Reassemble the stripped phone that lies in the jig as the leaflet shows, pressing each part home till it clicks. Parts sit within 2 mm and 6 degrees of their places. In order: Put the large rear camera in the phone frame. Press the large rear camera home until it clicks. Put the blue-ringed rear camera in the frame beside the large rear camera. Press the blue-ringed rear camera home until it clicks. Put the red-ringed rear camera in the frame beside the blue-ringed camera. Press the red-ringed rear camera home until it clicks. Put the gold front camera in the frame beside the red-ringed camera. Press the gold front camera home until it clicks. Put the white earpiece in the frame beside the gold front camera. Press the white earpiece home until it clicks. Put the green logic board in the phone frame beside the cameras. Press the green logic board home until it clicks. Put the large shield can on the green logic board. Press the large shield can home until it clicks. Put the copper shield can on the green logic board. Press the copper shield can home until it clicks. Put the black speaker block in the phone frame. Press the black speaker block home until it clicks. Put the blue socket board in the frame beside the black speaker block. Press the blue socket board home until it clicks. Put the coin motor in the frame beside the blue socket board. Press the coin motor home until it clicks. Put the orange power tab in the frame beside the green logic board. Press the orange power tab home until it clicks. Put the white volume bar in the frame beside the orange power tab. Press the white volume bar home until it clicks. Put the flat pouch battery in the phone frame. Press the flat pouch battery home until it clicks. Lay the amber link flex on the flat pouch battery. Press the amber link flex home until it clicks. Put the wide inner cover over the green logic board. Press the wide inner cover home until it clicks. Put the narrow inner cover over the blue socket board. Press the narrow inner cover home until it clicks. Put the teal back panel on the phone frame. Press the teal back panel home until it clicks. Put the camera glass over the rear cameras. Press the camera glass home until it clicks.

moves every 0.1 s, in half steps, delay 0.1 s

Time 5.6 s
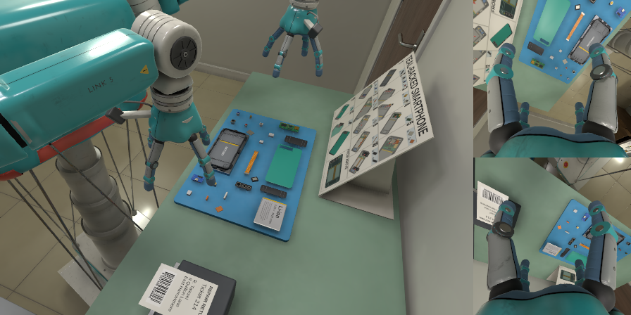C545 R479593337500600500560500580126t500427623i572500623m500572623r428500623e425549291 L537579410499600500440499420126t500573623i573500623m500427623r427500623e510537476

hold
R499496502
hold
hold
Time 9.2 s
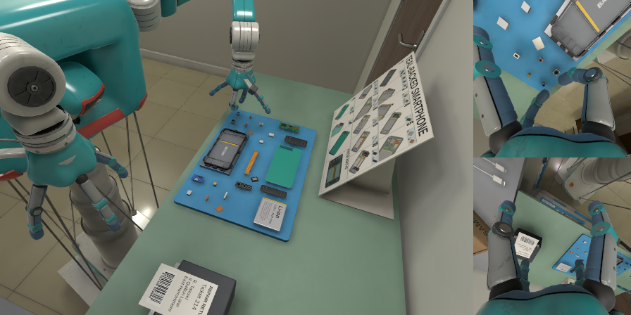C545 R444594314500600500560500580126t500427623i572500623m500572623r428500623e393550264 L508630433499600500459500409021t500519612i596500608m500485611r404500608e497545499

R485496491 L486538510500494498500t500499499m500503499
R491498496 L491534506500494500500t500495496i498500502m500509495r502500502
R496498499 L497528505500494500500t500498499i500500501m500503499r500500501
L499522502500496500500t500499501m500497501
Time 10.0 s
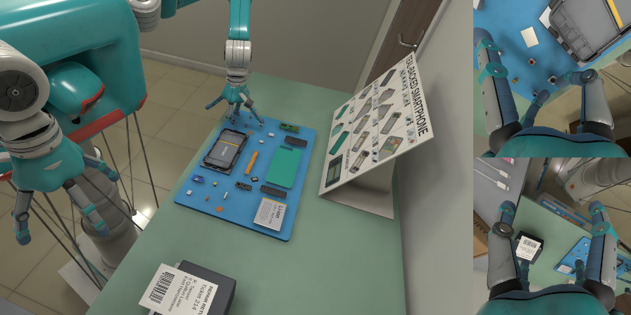C545 R442594312500600500560500580126t500427623i572500623m500572623r428500623e391550263 L506640435500600500466500406017t500515611i594500610m500485611r406500610e499549497

hold
Li503500497r497500497
hold
hold
Li502500498r498500498
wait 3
R498496500
L499496502
R498494500
L500496500
hold
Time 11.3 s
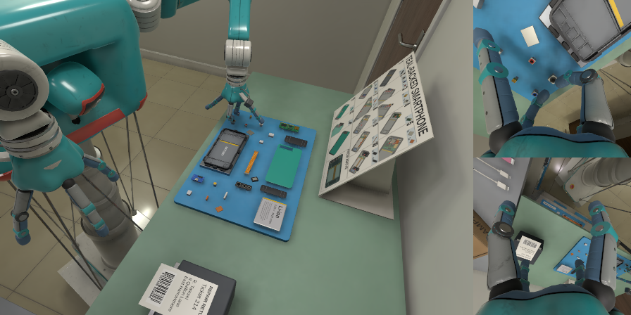C545 R441593312500600500560500580126t500427623i572500623m500572623r428500623e391550263 L506640435500600500466500406017t500515611i594500611m500485611r406500611e499549498

R499498502
L498498500
L496506501
R498498500 L496516501500498500500
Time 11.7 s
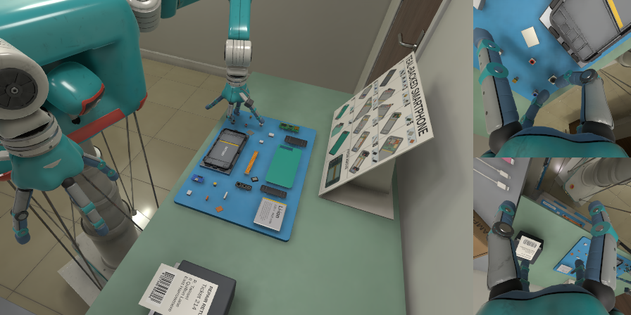C545 R441593313500600500560500580126t500427623i572500623m500572623r428500623e391550263 L505641435500600500466500406017t500515611i594500611m500485611r406500611e499549497

L498518500500496500500
L498516500e508504492
L498510500
L500506500
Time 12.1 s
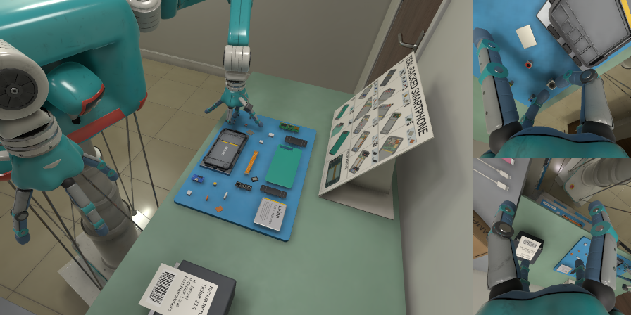C545 R441593313500600500560500580126t500427623i572500623m500572623r428500623e391550263 L505645435500600500467500406017t500515611i594500611m500485611r406500611e501551496

hold
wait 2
L498498500t500498499i501500499m500502499r499500499
Lt500497500i502500498m500503500r498500498
Lt500495500m500504500
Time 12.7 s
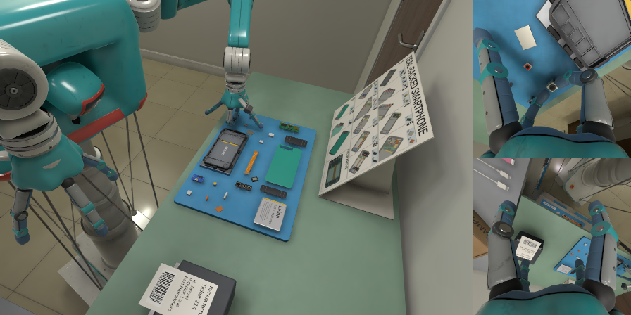C545 R441593312500600500560500580126t500427623i572500623m500572623r428500623e391550263 L505645435500600500467500406015t500514611i594500611m500486610r406500611e501551496

Lm500504501
Lt500495500m500504500
Lt500500499m500501499
Lt500499498i502500499m500502498r498500499
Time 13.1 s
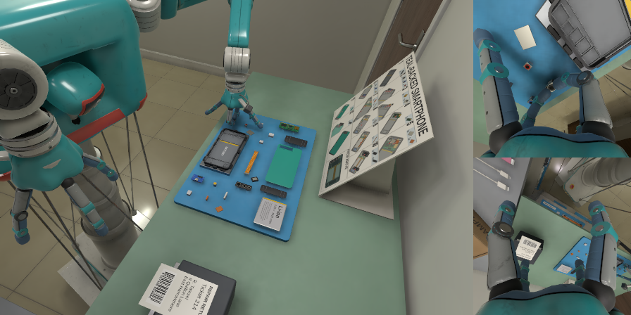C545 R441593312500600500560500580126t500427623i572500623m500572623r428500623e391550263 L505645435500600500467500406009t500510612i593500611m500488612r407500611e501551496

Li501500499r499500499
Lt500498499i499500500m500503498r501500500
Li498500501m500503499r502500501
Li497500502r503500502
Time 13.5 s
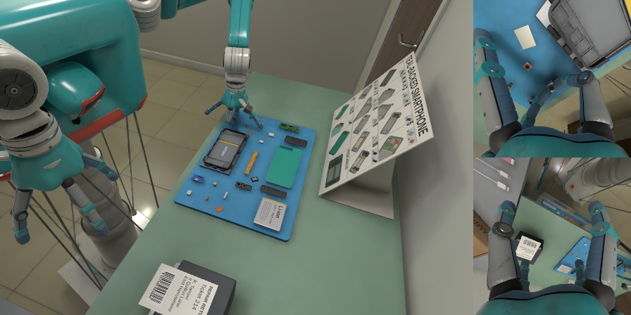C545 R441593313500600500560500580126t500427623i572500623m500572623r428500623e391550263 L505645435500600500467500406009t500511611i592500611m500488611r408500611e501551496

hold
L500496500
L498484499
L496470491
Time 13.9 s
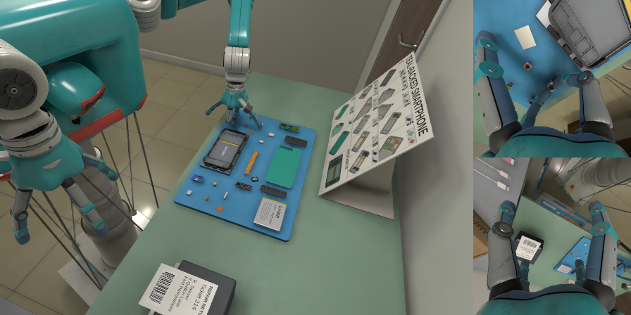C545 R441593313500600500560500580126t500427623i572500623m500572623r428500623e391550263 L505644435500600500467500406009t500511611i591500613m500488611r409500613e501551496

L490466469500502500500
L483474451500504500500
L481488443
L482498447500502500500
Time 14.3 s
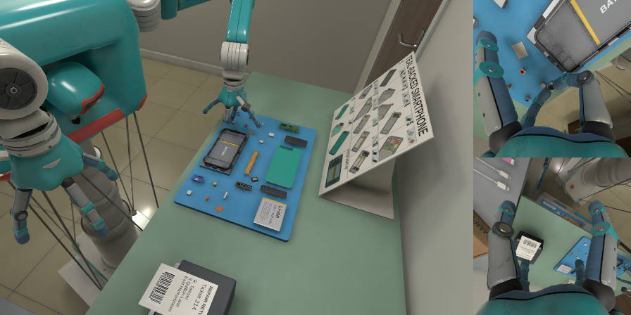C545 R441593312500600500560500580126t500427623i572500623m500572623r428500623e391550263 L502639424500600500465500406009t500511611i591500613m500488611r409500613e505552490

L488506460
L492510475500502500500
L496506491
L498502499
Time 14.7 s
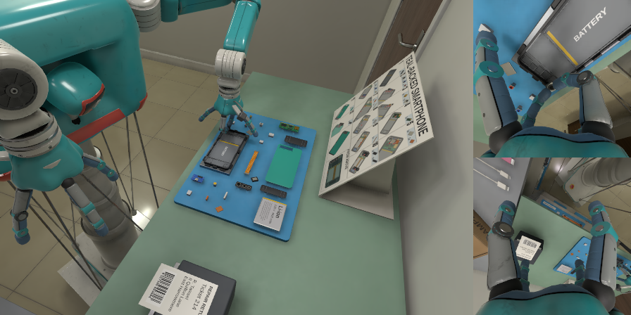C545 R441593312500600500560500580126t500427623i572500623m500572623r428500623e391550263 L500641419500600500464500407009t500511611i591500613m500488611r409500613e509556485

hold
hold
hold
hold
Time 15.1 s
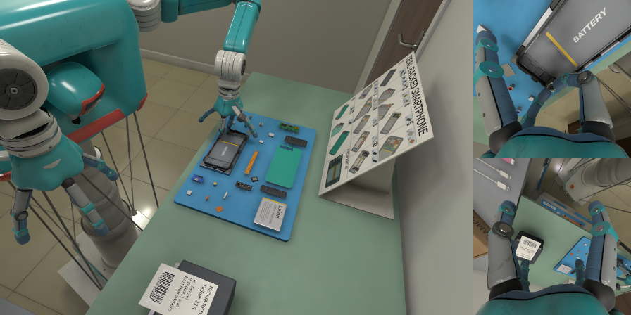C545 R441593312500600500560500580126t500427623i572500623m500572623r428500623e391550263 L500641419500600500464500407009t500511611i591500613m500488611r409500613e510556484

hold
L498500500
L496504501500498498500
L497506503
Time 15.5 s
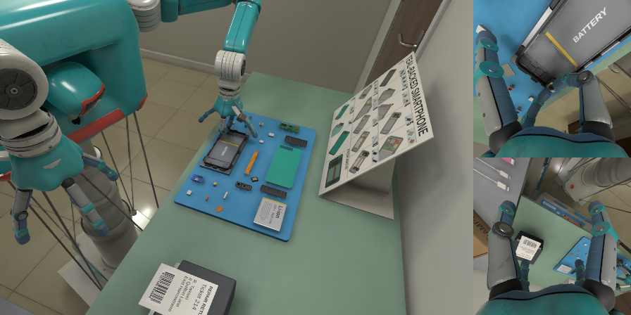C545 R441593312500600500560500580126t500427623i572500623m500572623r428500623e391550263 L500642419500600500465500406009t500511611i591500613m500488611r409500613e510556484

L499506502
hold
Lt500499500i499500501r501500501
Li500500501m500501500r500500501
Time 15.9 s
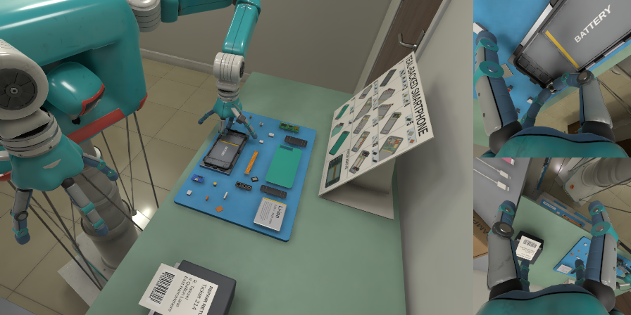C545 R441593312500600500560500580126t500427623i572500623m500572623r428500623e391550263 L500643420501600500465500406009t500511611i590500613m500488611r410500613e510557484

Lt500501500i501500500m500499500r499500500
Lt500502499m500497500
Lt500503499i501500499m500496500r501500500
Li501500498
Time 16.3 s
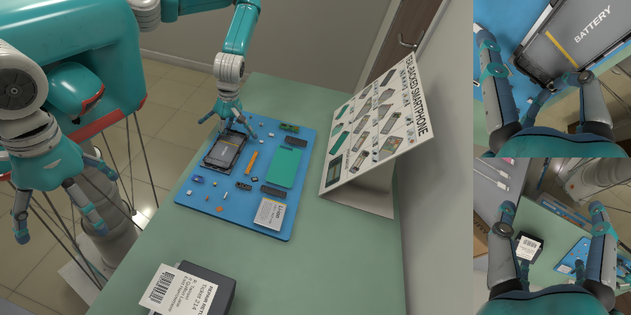C545 R441593313500600500560500580126t500427623i572500623m500572623r428500623e391550263 L500643420501600500465500406014t500513611i591500613m500486611r410500613e510557484

L498498500t500502500i503500497m500499500r498500498
Li503500497r496500497
hold
hold
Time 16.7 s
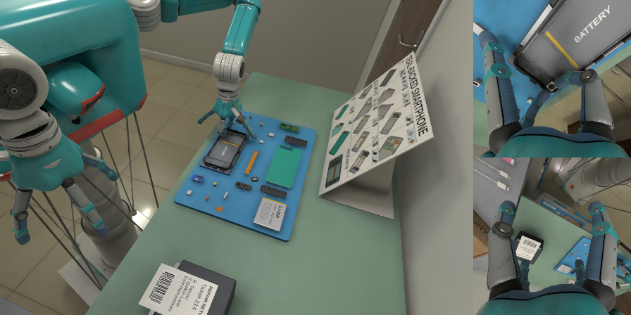C545 R441593313500600500560500580126t500427623i572500623m500572623r428500623e391550263 L500643420501600500465500406016t500514611i590500614m500485611r406500611e510557484

L497486497495500503500
L496474493489500505500
L494476485481500507500r499500499
L491484480475500508500r498500499
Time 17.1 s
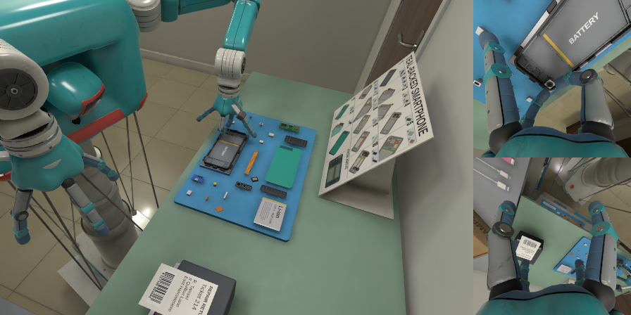C545 R441593313500600500560500580126t500427623i572500623m500572623r428500623e391550263 L499639417496599489465489407016t500515611i590500614m500485611r406500610e508555487

L490492478473500509500
L491500480473500509500r499500499
L494506483479500507500
L495510489485500506500r498500498
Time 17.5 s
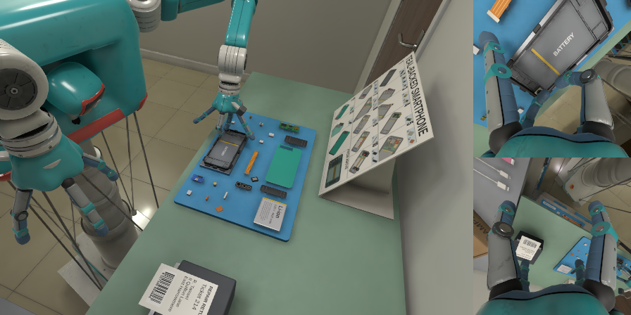C545 R441593313500600500560500580126t500427623i572500623m500572623r428500623e391550263 L498639412491596474466472410016t500515611i590500614m500485611r406500610e505554491

L497510495
L498508499
L498508500
L498510500
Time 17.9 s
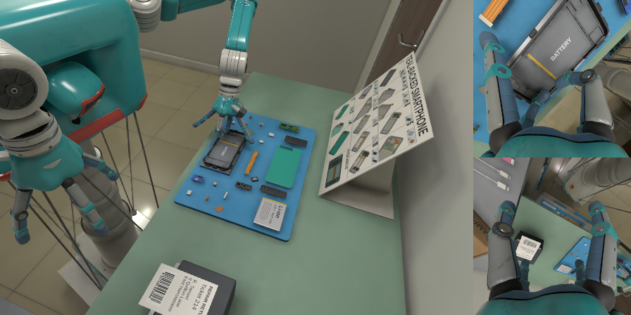C545 R441593313500600500560500580126t500427623i572500623m500572623r428500623e391550263 L497641412490595471467469411015t500515611i590500614m500486610r406500610e505555491

L498512500
L498514500e506502490
L498516499m500498503e506504492
L497516497m500497504
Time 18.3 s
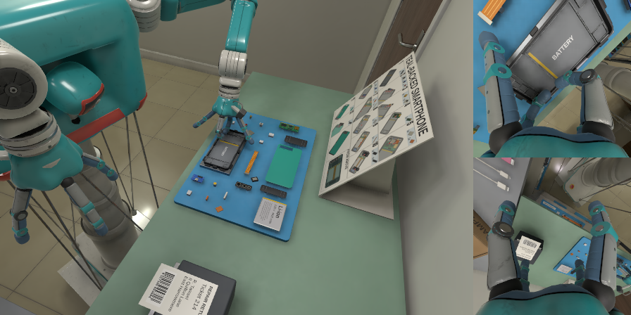C545 R441593313500600500560500580126t500427623i572500623m500572623r428500623e391550263 L497642412491595472466470411013t500515611i590500614m500488608r406500610e506555490

hold
Lm500496505
L497514497m500495506
Lm500494506
L497512497m500493506
L497498497m500493506
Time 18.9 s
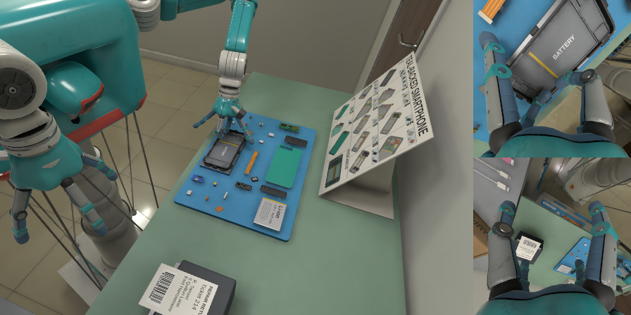C545 R441593313500600500560500580126t500427623i572500623m500572623r428500623e391550263 L497642412491596472466471410013t500515611i590500614m500489609r406500610e506555490

L498480500i506500495m500496504r498500498
L504462516500500502500t500499500m500499501r497500498
L508450533506500499500i506500495m500502498
L516454556511500495500i503500497r499500499
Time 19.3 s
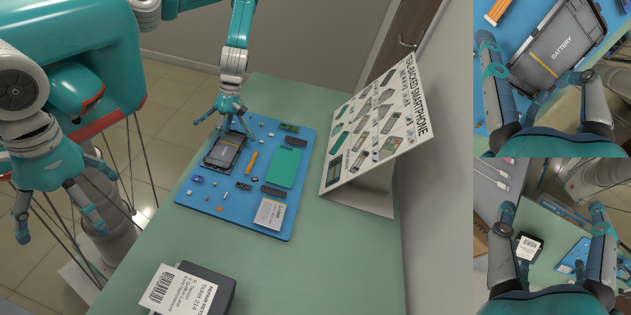C545 R442593312500600500560500580126t500427623i572500623m500572623r428500623e391550263 L498637414490596473467471410016t500514611i594500610m500485613r405500609e502550494

L525466572517500494500
L527482582521500493500
L528496586521500493500
L528512584521500493500
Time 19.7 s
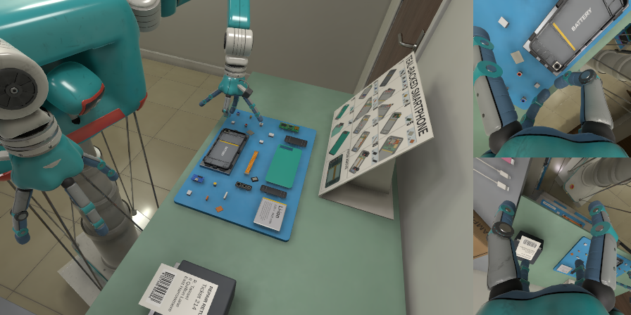C545 R441593312500600500560500580126t500427623i572500623m500572623r428500623e391550263 L504632432496599487465487407014t500514611i596500608m500486612r404500609e493544502

L525526574519500493500
L519536557515500494500
L512538538509500496500
L507534521506500499500
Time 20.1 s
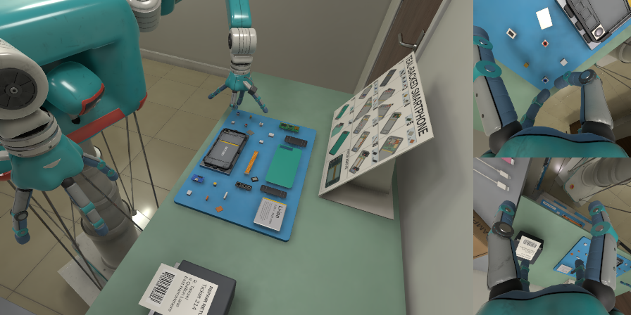C545 R441593313500600500560500580126t500427623i572500623m500572623r428500623e391550263 L509639445500600498465498406014t500514611i596500608m500486612r404500609e491544504

L502526510
L501514504
hold
L498498500
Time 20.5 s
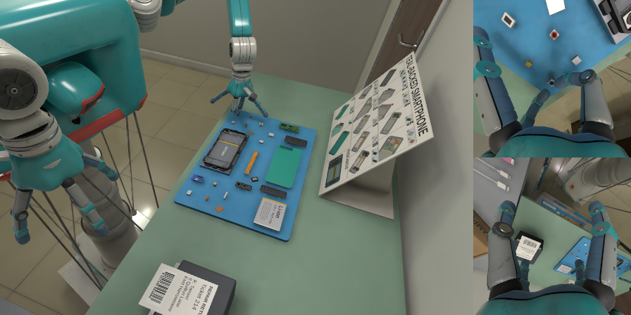C545 R441593313500600500560500580126t500427623i572500623m500572623r428500623e391550263 L510643447500600499465499406014t500514611i596500608m500486612r404500609e492545503

hold
hold
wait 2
L500502500
L500506498
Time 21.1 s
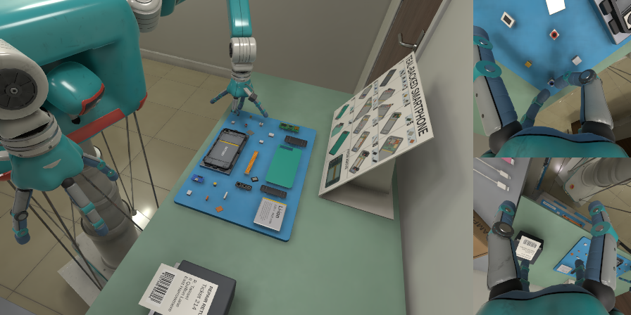C545 R441593313500600500560500580126t500427623i572500623m500572623r428500623e391550263 L509644447500600499465499406014t500514611i596500608m500486612r404500609e493546503

L498508500
L498506500502498500500
L500504500
L500502500
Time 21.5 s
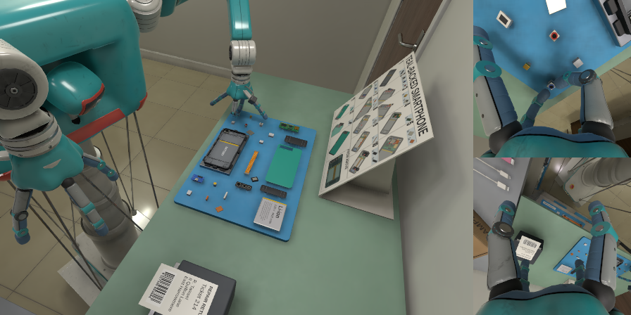C545 R441593313500600500560500580126t500427623i572500623m500572623r428500623e391550263 L509645446500600500466500406014t500514611i596500608m500486612r404500609e494547502

hold
L498500500
Lt500496500m500505499
hold
